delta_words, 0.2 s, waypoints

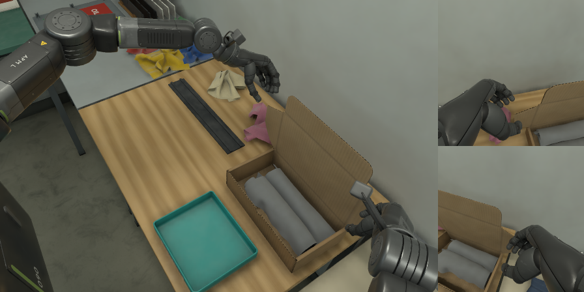R 277 601 320, -25 88 41, 85 0 53, 29, tips 15 25 124, 21 69 126, 4 69 125, -12 70 121, -27 72 109. L 127 591 701, 35 82 -45, -79 0 -61, 43, tips 15 -18 124, 21 -76 126, 4 -76 126, -13 -76 122, -28 -78 109. Base. Camera 841, 0 76 65, 100 0 0

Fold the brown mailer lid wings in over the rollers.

R right 28 up 10 away 1 tipaway 4 cw 1 tipleft 3 open 1t500500500i500500500m500500500r500500500l500500500 L right 0 close 1t500500500i500500500m500500500r500500500l500500500 B500500500
